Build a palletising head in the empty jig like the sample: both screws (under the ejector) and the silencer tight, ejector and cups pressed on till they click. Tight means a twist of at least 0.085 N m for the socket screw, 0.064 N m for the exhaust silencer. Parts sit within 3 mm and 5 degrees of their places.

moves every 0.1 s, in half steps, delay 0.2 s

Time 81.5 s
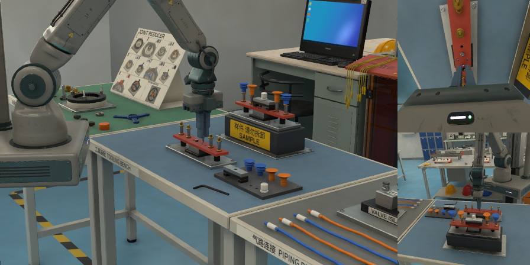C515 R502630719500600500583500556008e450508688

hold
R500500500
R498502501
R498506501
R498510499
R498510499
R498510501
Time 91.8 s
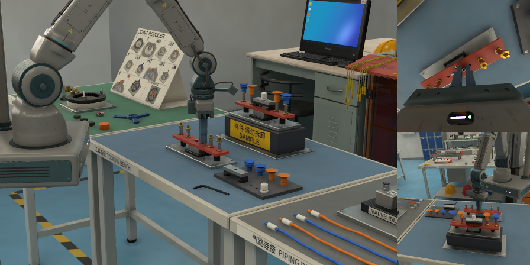C515 R502635719500600500502500400008e446509708

R498498501498622499500
R498498501498622499500
R498498501499622498500
R499498502499622498500
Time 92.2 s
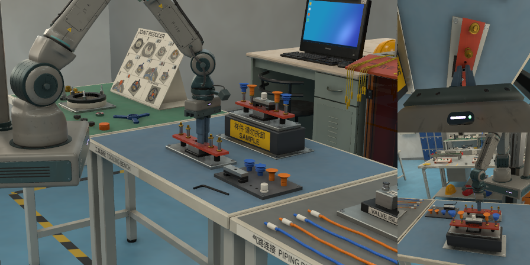C515 R502635719500600500420500440008e443511718

R501498502499620498500
R501498502499620498500
R501498502501622498500
R500498500501622498500
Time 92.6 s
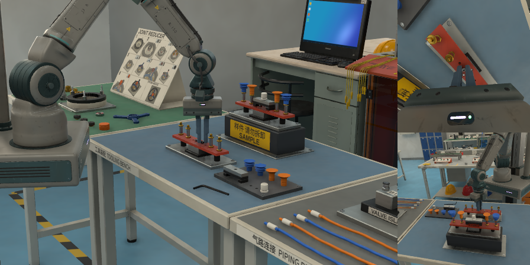C515 R501635719500600500402500519008e440514727

R500498500499622498500e482526551
R502498499499620498500
R502496501499604498500
R502496499499578498500
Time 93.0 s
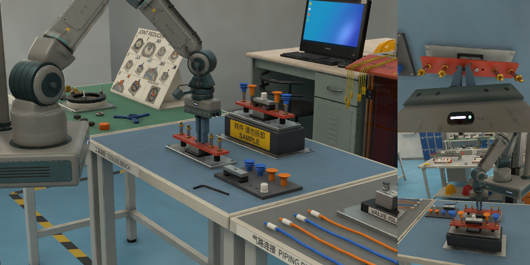C515 R501635719500600500440499580008e438518734

R502496499499546498500
R500498500
hold
hold
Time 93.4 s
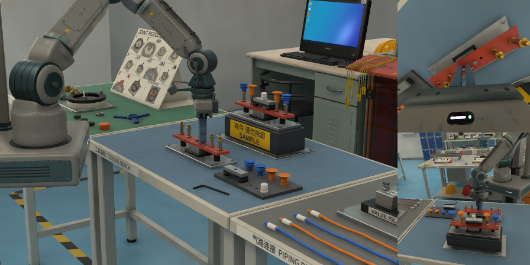C515 R501635719500600500493500600008e436522740

hold
R500498500502500499510
hold
hold
hold
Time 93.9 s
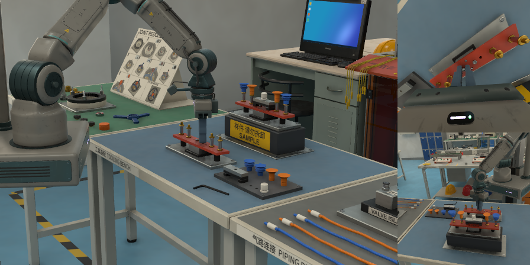C515 R501635719500600500495500600018e436522740

R500500500498486501500
R499500498498444501500
R499500498501404502500
R499500498501382502500
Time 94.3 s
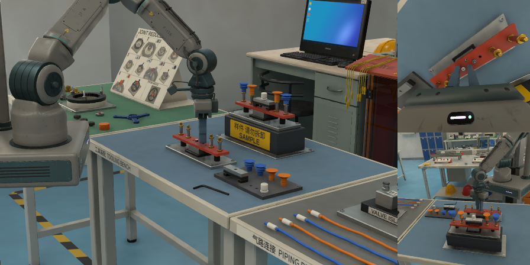C515 R501635719500600500488500599018e436521739

R502500499501378502500
R500500500501378502500
R500500500501378502500e513480460
R499500498500378500500
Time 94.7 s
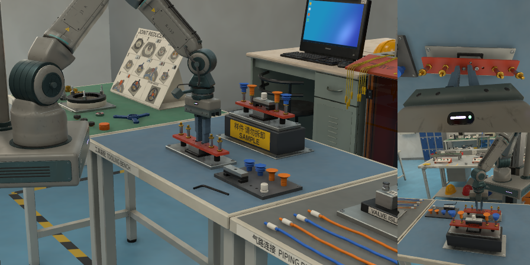C515 R501635719500600500427500569018e438517732

R498502501500378500500
R499502498501378502500
R500500500501378502500
R500500500501378502500
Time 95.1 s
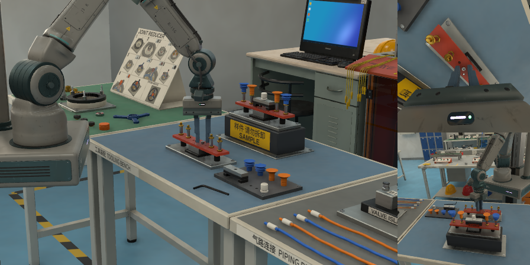C515 R501635719500600500400500492018e441513723

R498500501501378502500
R500500500501378502500
R500500500500380500500
R500500500500380500500
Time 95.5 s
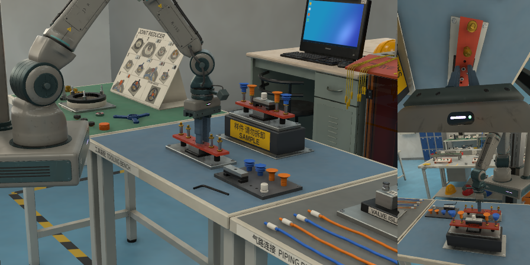C515 R501635719500600500449500414018e445510712

R500500500501378502500
R500500500501378502500
R500500500501378502500
R498500501501378502500e511500467
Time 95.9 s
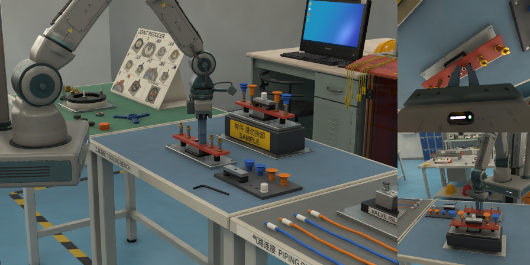C515 R502635719500600500530500405018e447509704

R500500500501378502500
R500502500502380501500
R499502498502380499500
R499500498502378499500
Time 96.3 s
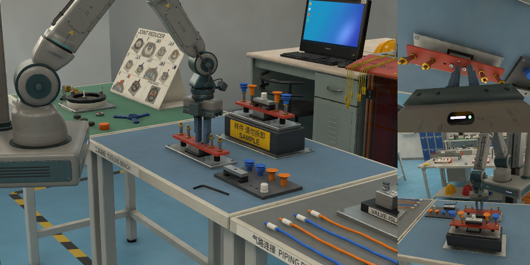C515 R502635719500600500591500459018e450509697

R498500501500384500500
R500500500500408500500
R500500500500438500500
R500500500500470500500
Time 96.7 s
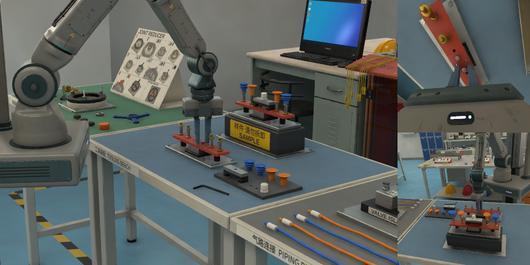C515 R502635719500600500596500529018e452510690

hold
hold
hold
R500500500500500500482
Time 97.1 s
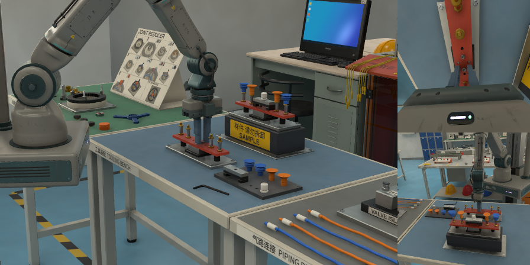C515 R502635718500600500584500555018e453510688

hold
hold
hold
R500500500500514500500
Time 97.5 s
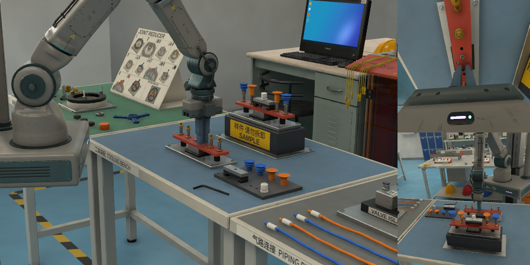C515 R502635718500600500584500555009e453510688

R500500500500556500500
R500500500500598500500
R500500500500618500500
R500498500500622500500
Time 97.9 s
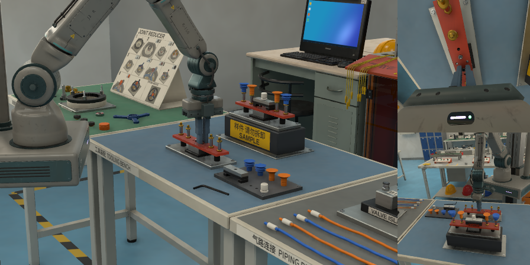C515 R502635719500600500597500524008e452510691

R498498501498622499500
R498498501498622499500
R498498499498622501500
R499498498500622500500
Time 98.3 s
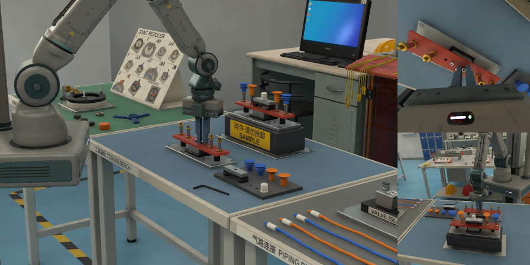C515 R502635719500600500582500443008e449509699

R498498499500622500500e485502546
R498498499499622498500
R498498501498620499500
R498498501498620501500
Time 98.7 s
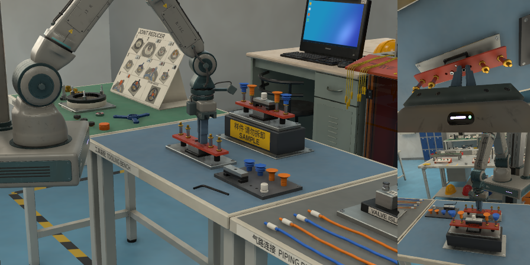C515 R502635719500600501512501401008e446509707

R498498501500622500500
R498498501500622500500
R498498501499622498500
R498498501499622498500
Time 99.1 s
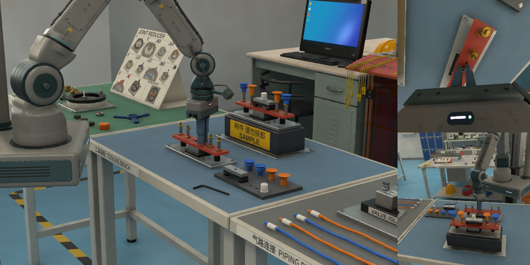C515 R501635719500600500434500425008e444511715

R501498502499622498500
R501498502500620500500
R501498502500620500500
R498498501499622498500
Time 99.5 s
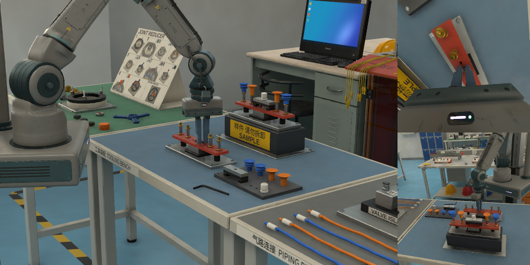C515 R501635719500600500400500499008e441513724

R500498500499622498500
R500498500499622498500
R500498500499622498500
R500498500499614498500
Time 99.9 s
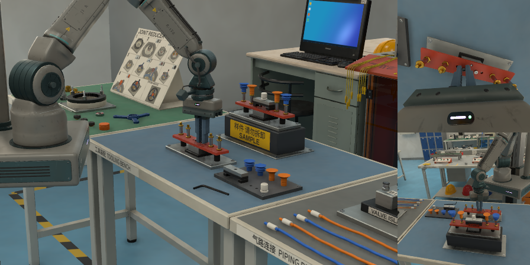C515 R501635719499600500425499566008e439516731

R500496500499590498500
R500496500499562498500
R500498500499532498500
R500498500
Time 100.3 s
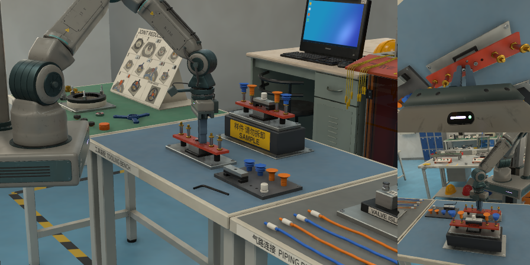C515 R501635719500600500490500599008e436522740

hold
hold
R500498500500500500510
R500498500500500500509
hold
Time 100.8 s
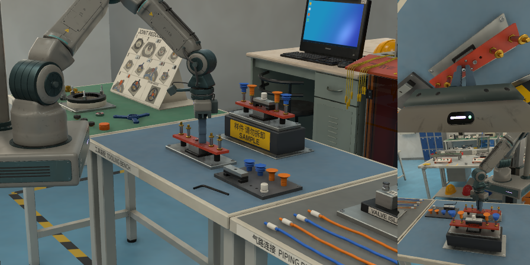C515 R501635719500600500495500600008e436522740

hold
R499500498500486500500
R499500498501444502500
R499500498501402502500e511480467
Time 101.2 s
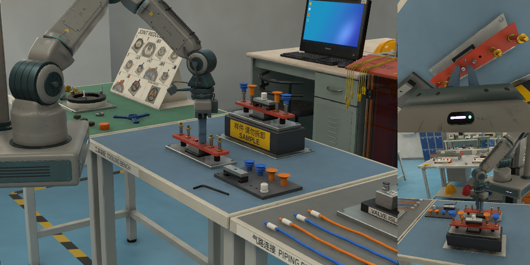C515 R501635719500600500495500600017e436522740

R500500500501382502500
R500500500500378500500
R500500500501378502500
R499500498501378502500
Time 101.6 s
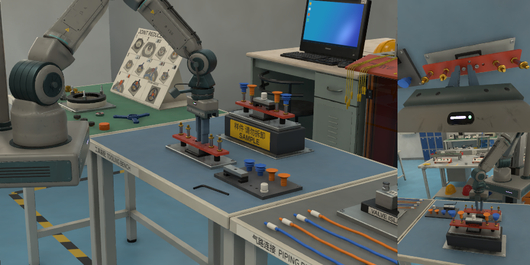C515 R501635719500600500443500582017e437519735

R500500500501378502500
R500500500500378500500
R499500498500378500500
R499500498501378502500
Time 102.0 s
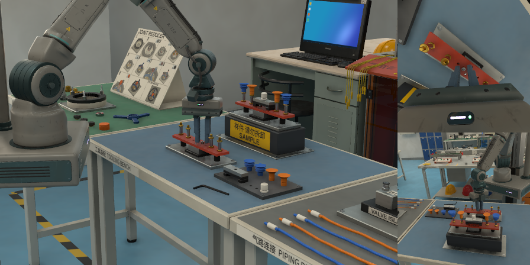C515 R501635719500600500400500502017e441513723

R500500500501378502500
R501500502501380502500
R500500500501380502500
R499500498500378500500
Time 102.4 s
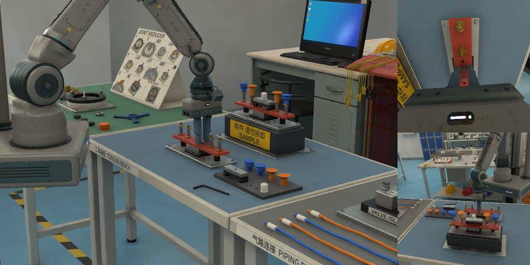C515 R502635719500600500432500427017e444510714

R499500498500378500500e510494465
R498500501501378502500
R501500502501378502500
R502500499501378502500
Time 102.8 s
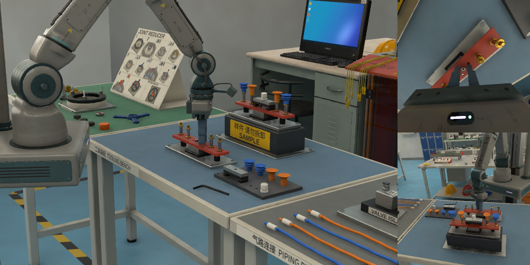C515 R501635719500600500509500400017e446509707

R499500498500378500500
R498500501501378502500
R498500501501380502500
R500500500502380501500
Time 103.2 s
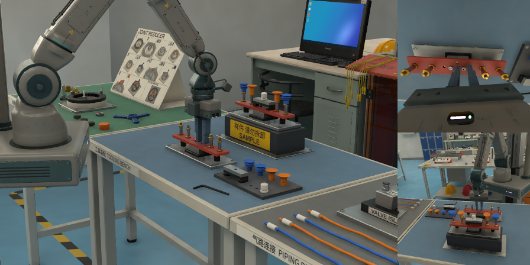C515 R502635719500600500580500441017e449509699

R500502500502378499500
R499500498502386499500
R500500500500408500500
R500500500500438500500e506502486
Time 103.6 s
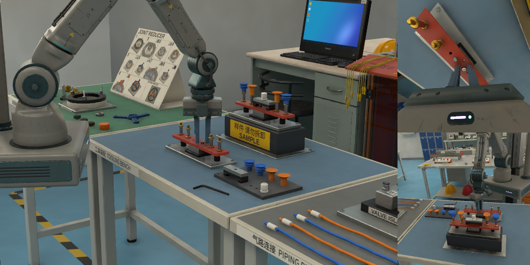C515 R502635719500600500598500520017e452510690

R501500502500468500500
hold
hold
R500500500500502500483
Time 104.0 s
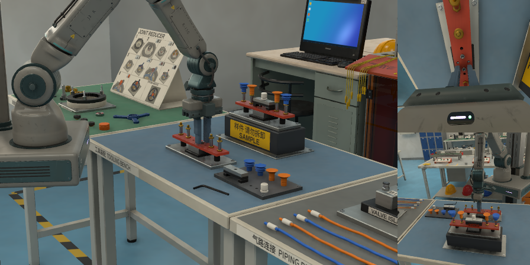C515 R502635719500600500583500555017e453510688

R500500500
hold
hold
R499500498500502500500
